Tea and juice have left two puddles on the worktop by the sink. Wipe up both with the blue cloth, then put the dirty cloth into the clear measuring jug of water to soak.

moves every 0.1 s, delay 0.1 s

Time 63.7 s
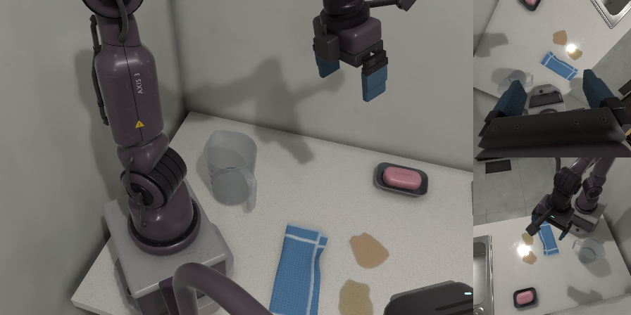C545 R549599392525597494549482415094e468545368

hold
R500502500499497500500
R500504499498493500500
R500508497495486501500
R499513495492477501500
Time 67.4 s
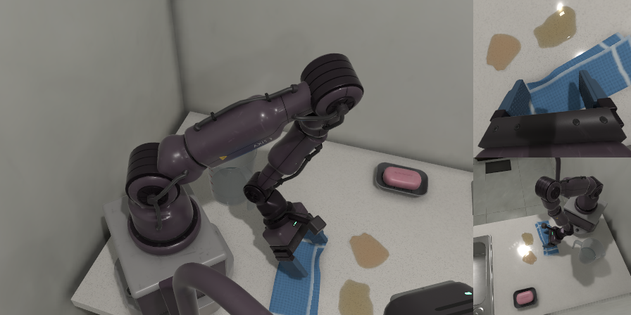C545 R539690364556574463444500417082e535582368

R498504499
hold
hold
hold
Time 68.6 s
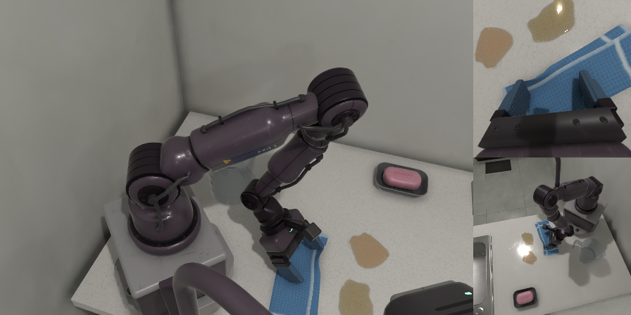C545 R539695363556574462444500417082e538590370

R500500500
hold
hold
hold
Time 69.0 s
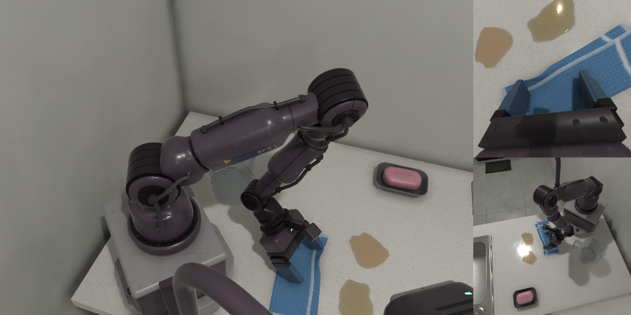C545 R539695363556574462444500417082e538589370

hold
hold
R500501500
R500502500500500500490
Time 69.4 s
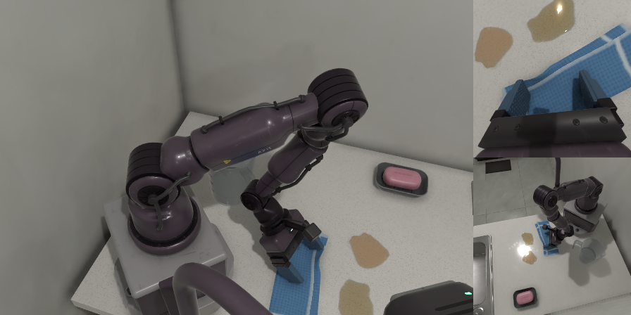C545 R539695363556574462444500417082e538589370

R500502500500500500490
R500502500500501500490
R500502500500501500490
R500502500501501501490
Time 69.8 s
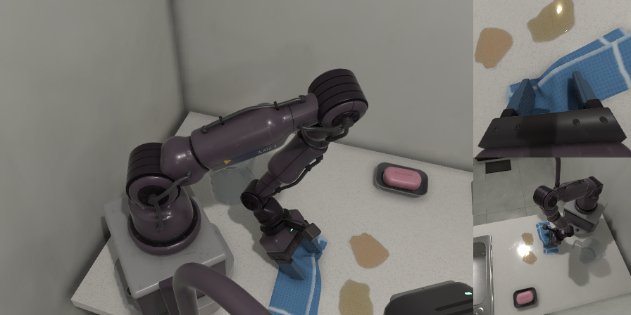C545 R539695363556573461443500418062e538590370

R499502500501501501490
R499502500500501500490
R500502500500501500490
R500502500500501500490
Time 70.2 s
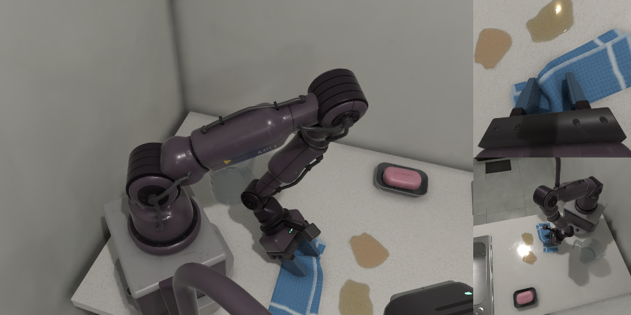C545 R539695363555574461442500418043e538590370

R500502500500501500490
R500502500500501501490
R500502500501501501490
R499502500501501500490
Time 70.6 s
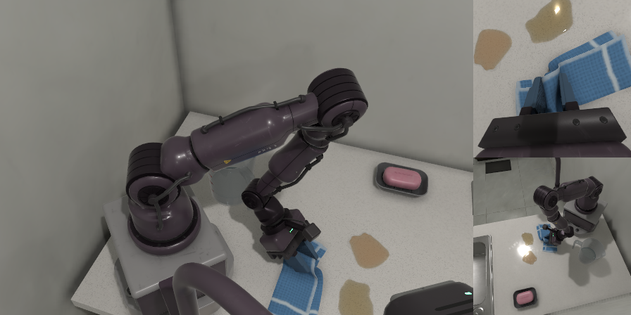C545 R539695363555574460441500419024e538589370

R499502500500500500490
R500502500500500500492
R500502500500500501493
hold
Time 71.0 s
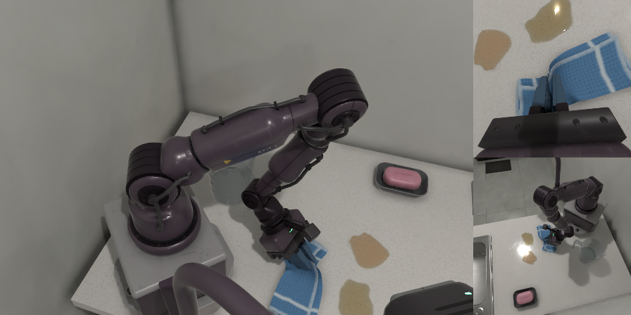C545 R539695363555574460441500419007e538590370

hold
hold
hold
R502501497
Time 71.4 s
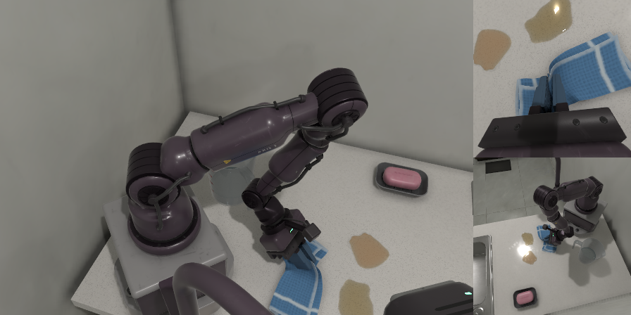C545 R539695363554574460441500419007e538589370

R507501493500501499500
R516501486499503498500
R524500479498505497500
R530500472498506497500
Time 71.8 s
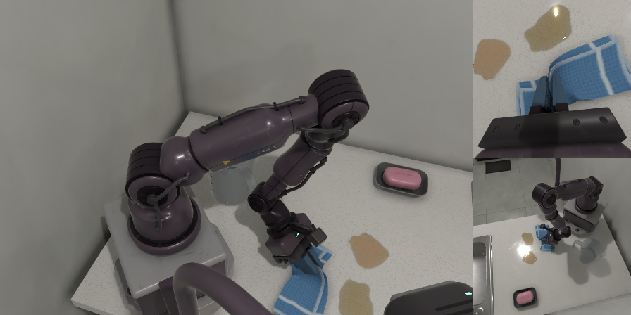C545 R544694358555572457438500422006e538588366

R533500469498507497500
R535500469497507497500
R535500469497507496500
R533500471497506496500
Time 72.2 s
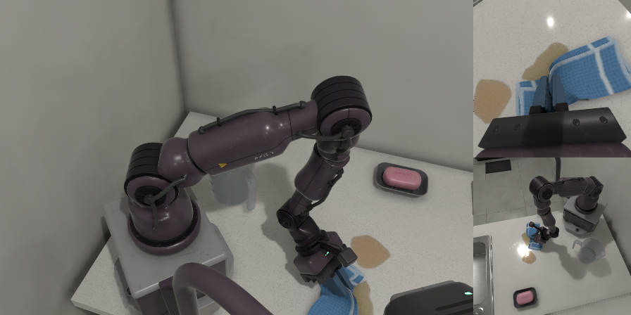C545 R558694345553568449430500428006e537587360

R531499475497506497500
R523500488497506497500
R511500506498505498495
R498500524499502499500
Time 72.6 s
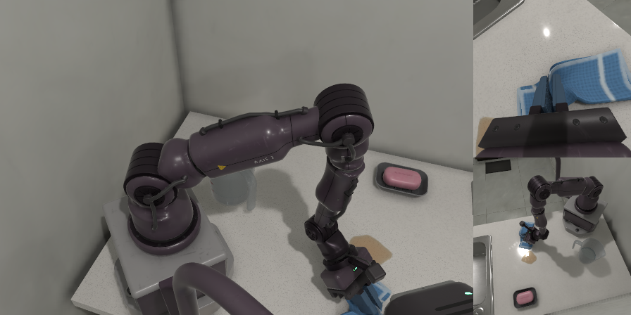C545 R567694339551564442425500434006e538588359

R488500535499501499500
R483501540
R482501541
R489501535
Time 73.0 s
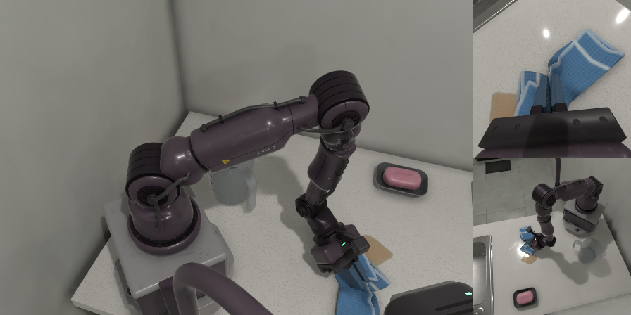C545 R562694355551563441424500435004e538590371

R500501525
R515501510
R528501495
R537501483
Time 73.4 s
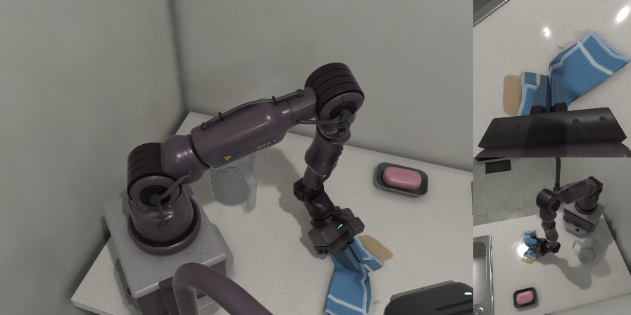C545 R565694361550563441424500435004e538590374

R540501477
R537500479
R532500485
R519500498
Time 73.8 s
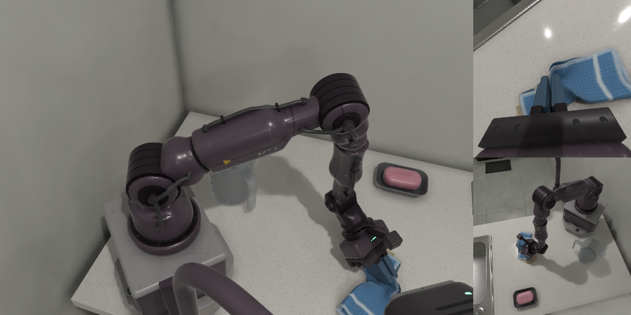C545 R582694353550563441424500435004e539591368

R501500514
R487501528
R478501534
R474500537
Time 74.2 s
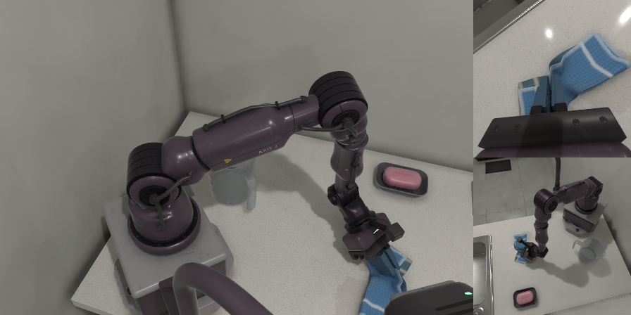C545 R580694360551563441424500435004e539592371

R473501538500500500500
R473501537
R473501537500500500500
R478501533
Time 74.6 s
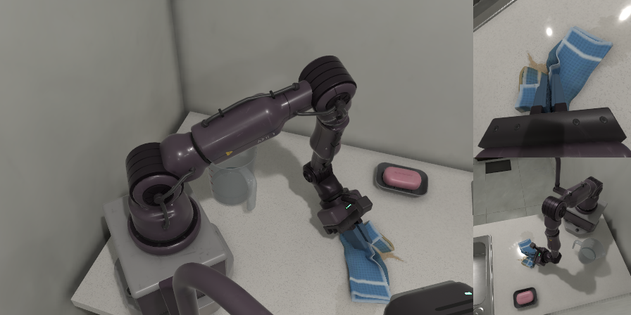C545 R568694378551562441424500435004e536592384

R487501527
R502501514500500500500
R519501499
R532501486
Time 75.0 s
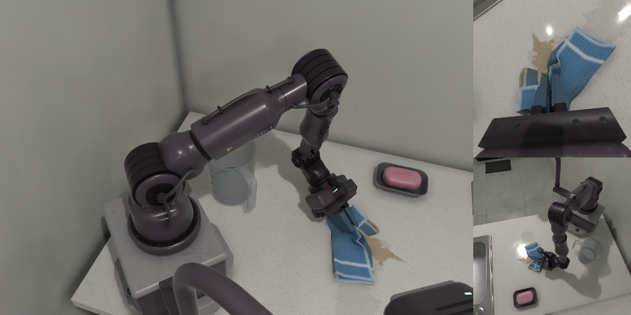C545 R568694384551562441424500435004e535593387

R539501478
R539501478499500499500
R537500482
R527500494
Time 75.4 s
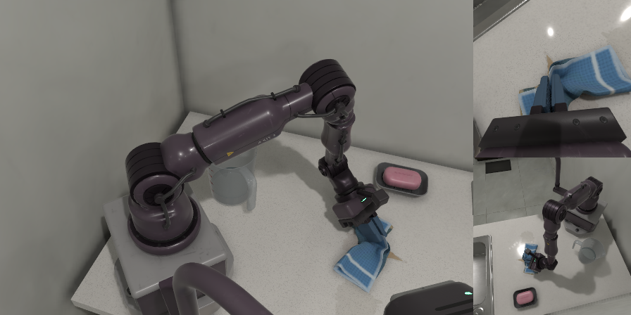C545 R583694376551562441424500435004e538595382

R514500511
R500500528
R490501537
R484501540
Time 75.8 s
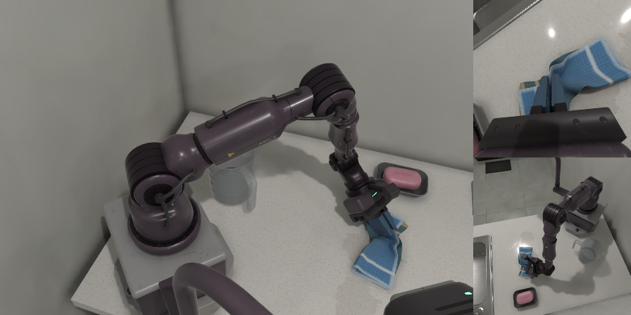C545 R585694385552561440424500435004e537598387

R483501540
R485501534
R489501524
R494501514
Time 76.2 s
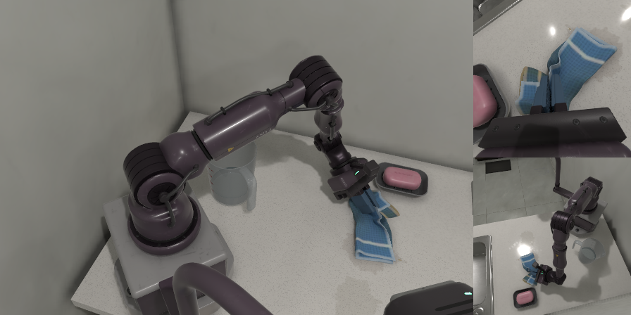C545 R579694399552561440424500435004e534600395

R497501507
hold
hold
hold
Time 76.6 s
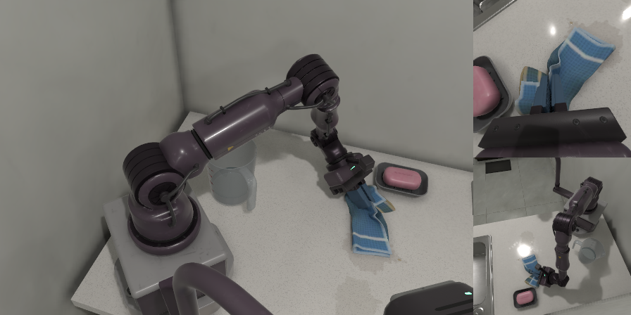C545 R578694401552561440424500435004e534600395

hold
R501501499
R503501494
R507501487501499500500
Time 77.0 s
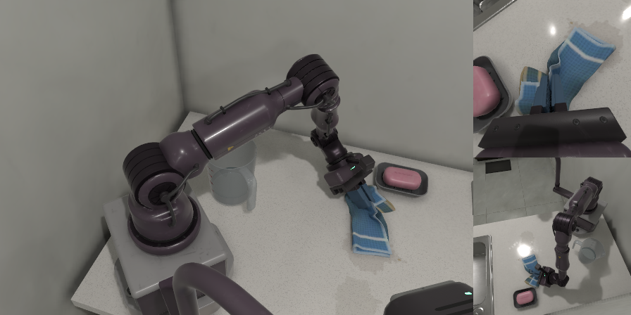C545 R579694401552561440424500435004e534600395

R513501477500498500500
R517500468
R519500462500498500500
R521501461500498500500
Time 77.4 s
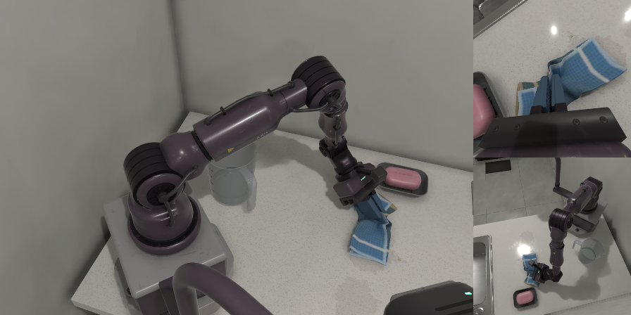C545 R585694389553562443426501432004e536598389

R521501462500498501500
R520501463500498501500
R520501463500497500500
R520500469500497500500
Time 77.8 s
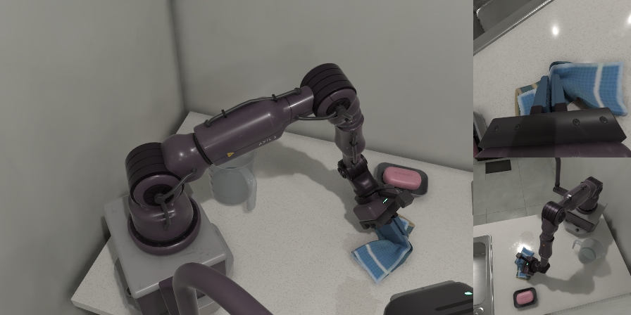C545 R593694374555563445429500430004e538596381

R517500485500497501500
R512501504500496501500
R505501522501496500500
R501501532501497500500
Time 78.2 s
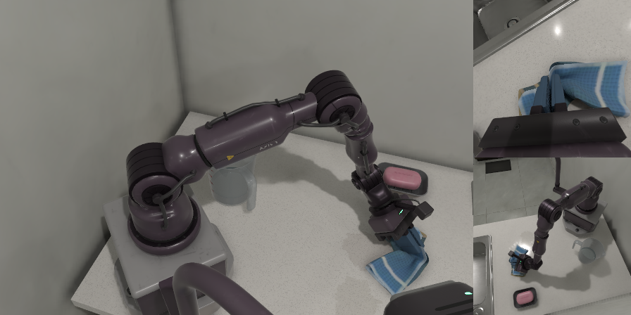C545 R598694373557564448432500426004e539597380

R498501529501498500500
R498501520501498501500
R499501510
hold
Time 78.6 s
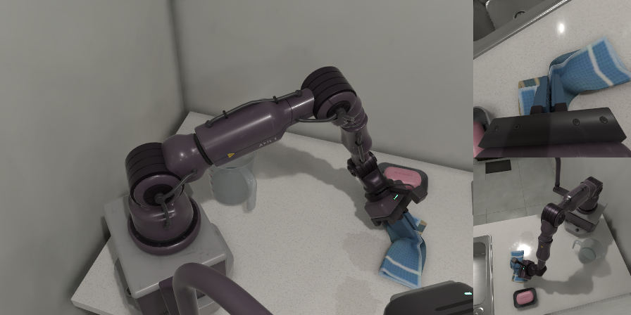C545 R598694382557565449434500425004e538598384

hold
R500499500500500500500
R498496501
R497490503
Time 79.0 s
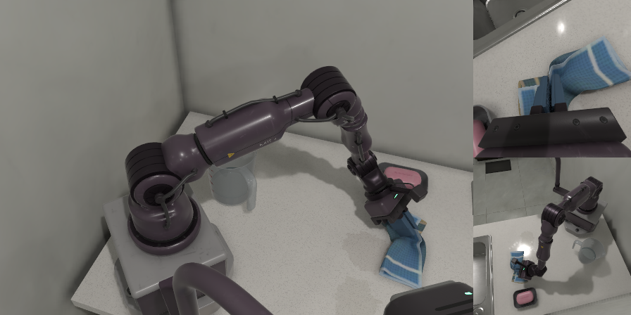C545 R598694382557565449434499425004e538598384

R495481504
R492472504
R490462506500499500500
R488455509500498500500
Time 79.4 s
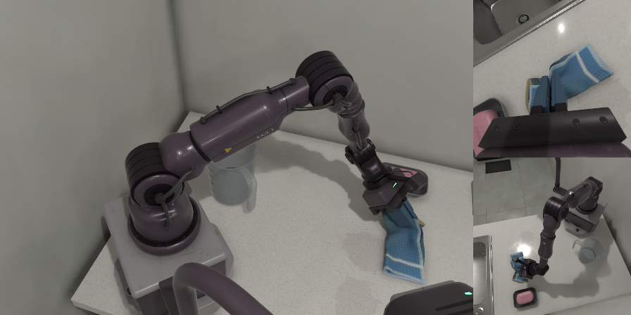C545 R594682384558565450434500424004e534587383

R485452512500497500500
R483453516500496500500
R481454521500494500500e475466494
R479456524500492500500
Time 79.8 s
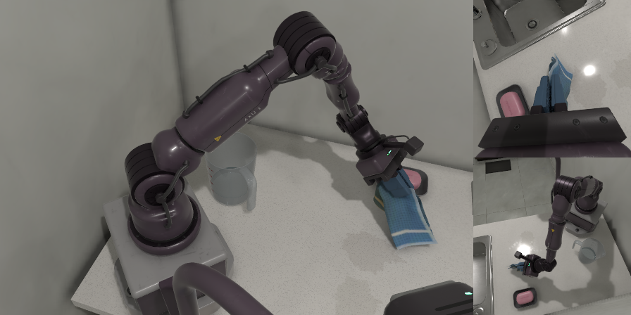C545 R587662391561565454440500420004e524571382

R477458525500491500500
R476459527499491500500
R474461527499490500500
R471462527500489500500
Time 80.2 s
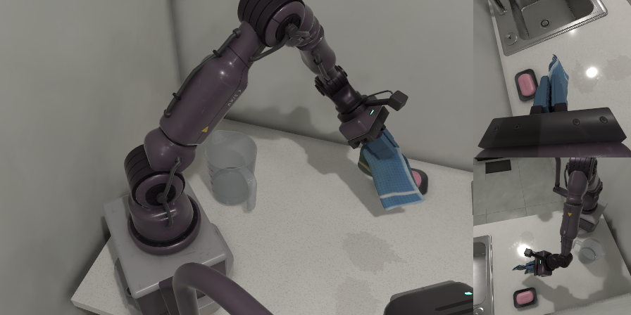C545 R577644402567565463451500413004e511559380

R468464526500488500500
R466467526500488501500
R463470525501488502500
R460473524501487503500
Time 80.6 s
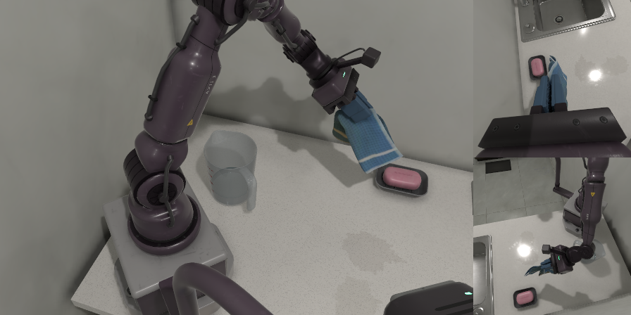C545 R562630413571566475467500406004e495551377

R457478522501487505500
R454482520502487508500
R451486517502488511500
R449490514501488513500
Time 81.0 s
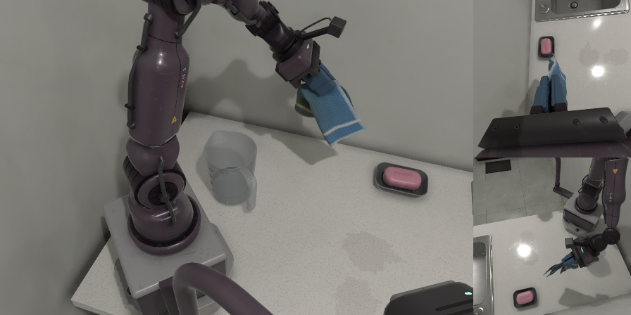C545 R543622422567573490485500401004e480546371

R447493510501488514500
R446495507501488515500
R447497504500487514500
R450498501499487513500
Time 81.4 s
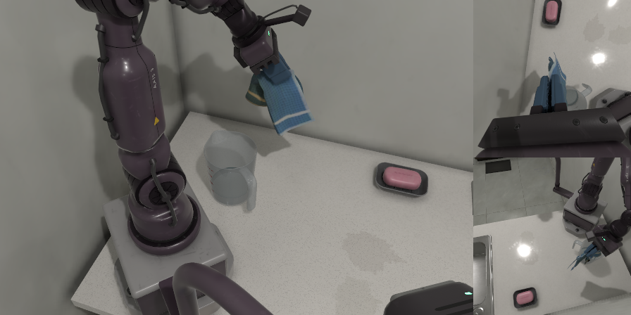C545 R520619426552585502503500400004e465545364

R457499498499489511500
R465500498499491508500
R475500498500493505500
R485500498500495503500
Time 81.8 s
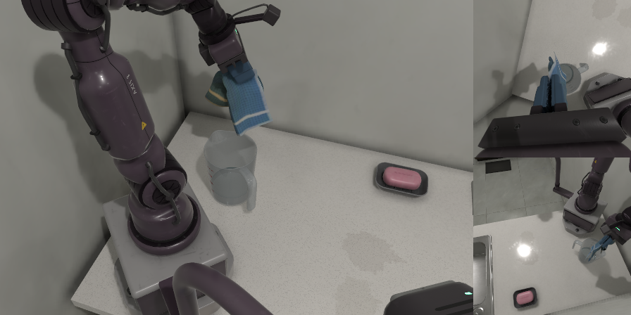C545 R506619425542590507516500401004e458545359

R493500499
hold
R500500500
hold
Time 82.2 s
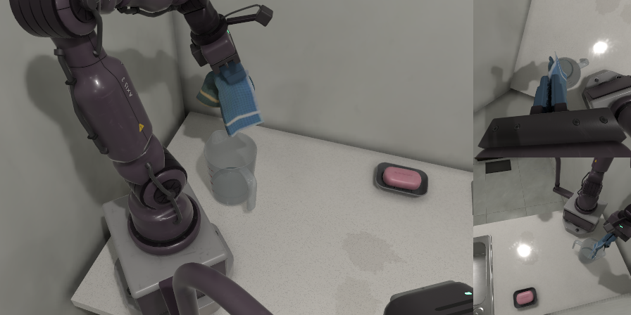C545 R503619425540591508519501402004e456546357

hold
hold
hold
hold
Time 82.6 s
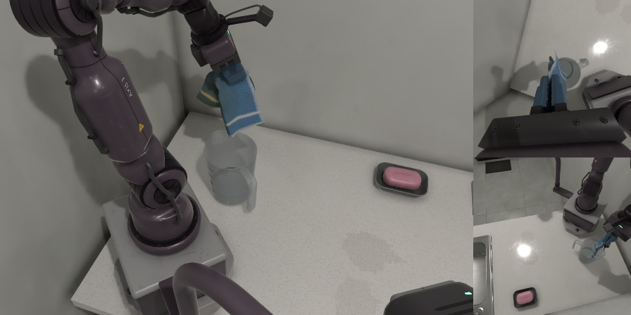C545 R503619425540591508519501402004e456546357

hold
hold
R497501499
R493503497
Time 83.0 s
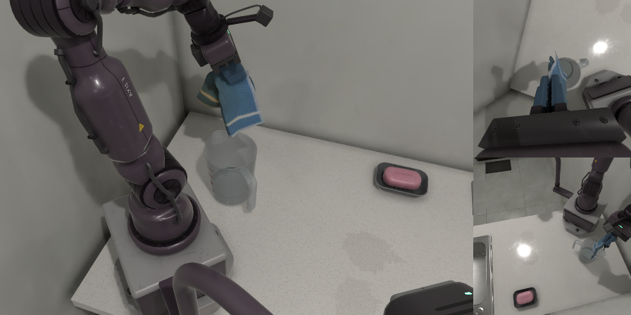C545 R503619425540591508519501402004e456546357

R488507495
R484510494499500501500
R483515493
R485520493
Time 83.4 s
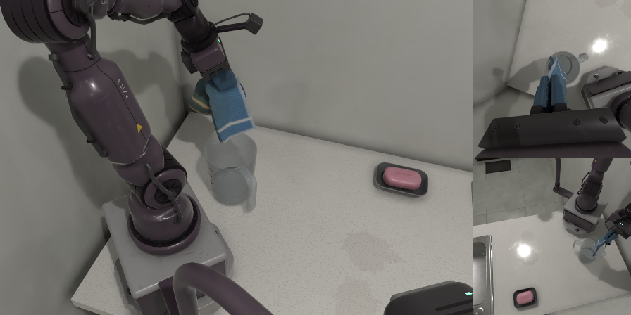C545 R497623422540591508518500402004e454546355

R490525495
R497528496
R505528497
R511526498
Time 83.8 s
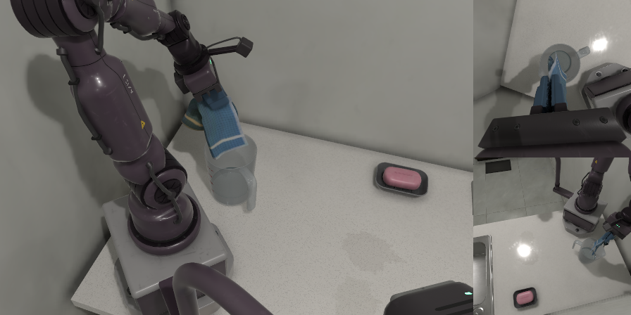C545 R494633421540591507518500402004e456546357

R516523499
R520522499
R521522498500499501500
R519522497499500502500
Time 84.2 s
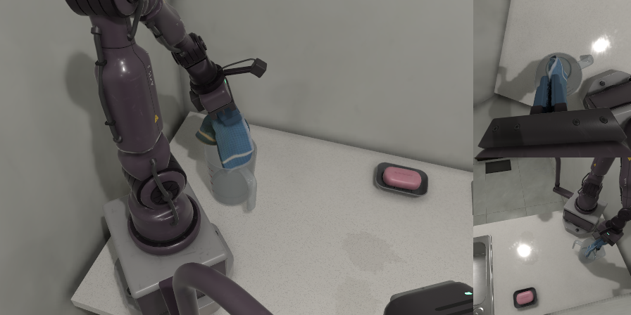C545 R503645420539592507519500402004e470545367

R513524497499500504500
R507526497499500506500
R500527497498500507500e536508516
R494527497498499508500e535510516
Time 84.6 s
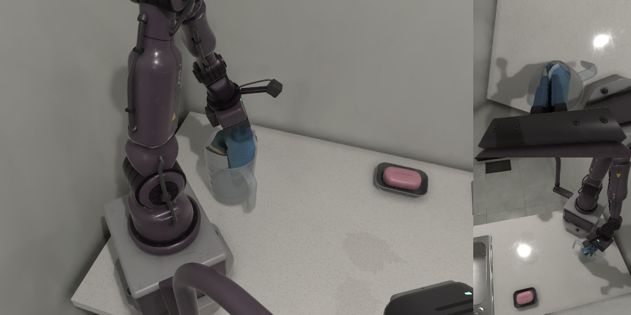C545 R506656418531595505518499402004e485547374

R491526498499499508500
R490524498499500507500
R491520499499500505500
R493516500499500504500
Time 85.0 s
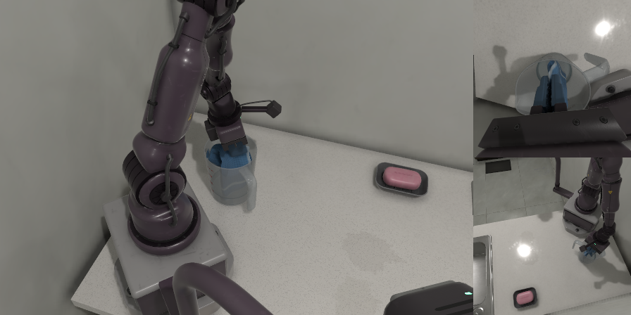C545 R502666418521598504519500402004e495552381

R495510500499500503500
R497506500
hold
R499501500
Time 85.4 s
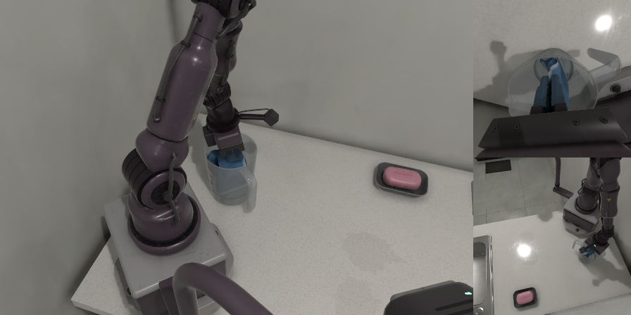C545 R501669418519598503519499402004e498554384

hold
hold
hold
R500500500500500500531
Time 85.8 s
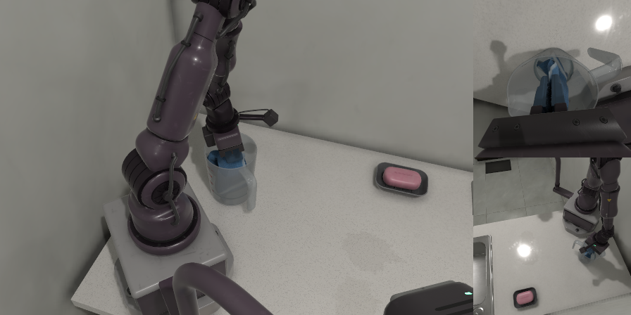C545 R501669418519598503519499402004e498554384

hold
hold
hold
hold
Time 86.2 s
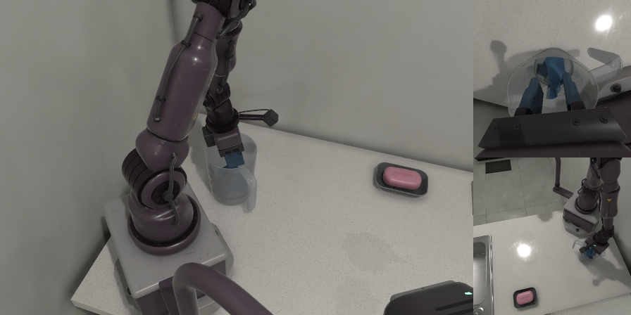C545 R501669418519598503519499402035e498554384

R500497500
R500492500
R501483500
R502473500500500500507
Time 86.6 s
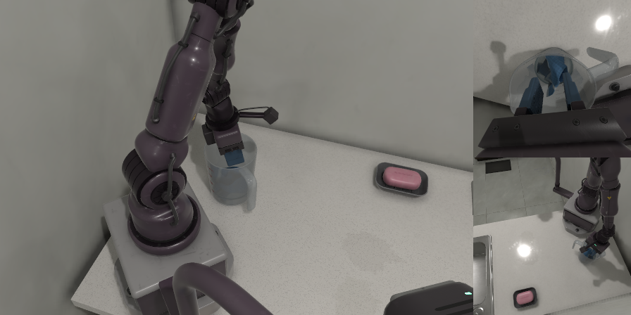C545 R501667418519598503519500402035e497553383

R505465499501500497500
R510460499501501495515
R516459498502502492500
R521459498502502488513
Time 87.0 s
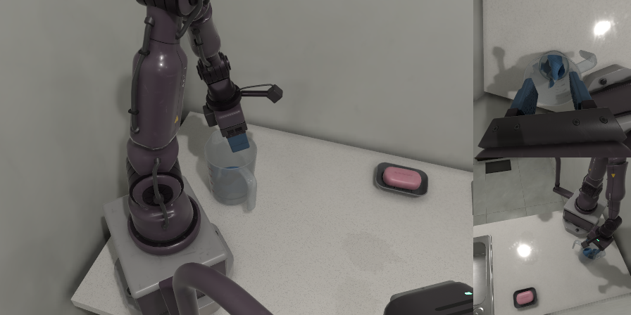C545 R505649417526597505517500401054e477545369

R526460497502503485500
R528461497503503484514
R529461497503503484500
R530460497502503484509
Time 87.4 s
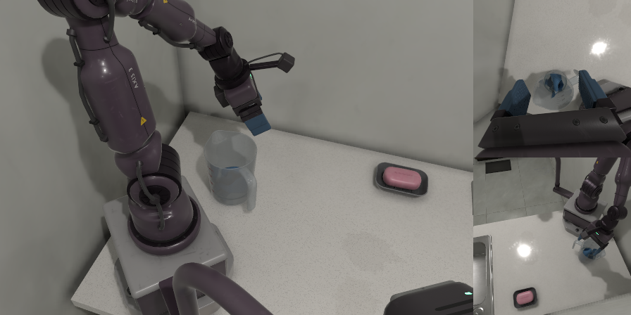C545 R515635416544589506514500401081e459545366

R528463496502503484500
R525467496502503486504
R519475497501502489500
R512483498501502492500
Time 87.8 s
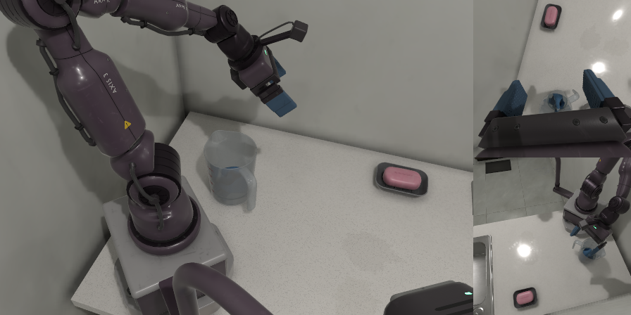C545 R527619414563577506509500400094e447548365

R506491500
hold
hold
hold
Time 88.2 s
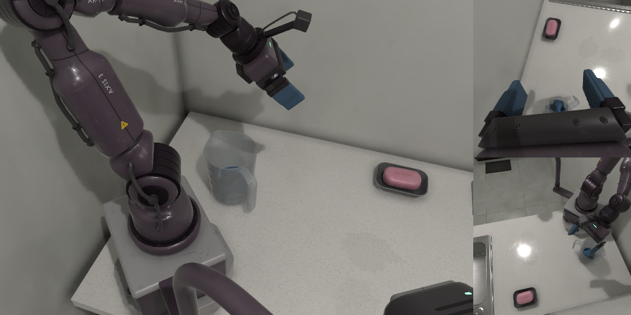C545 R528616414566575506508501400094e446548365

hold
hold
hold
hold
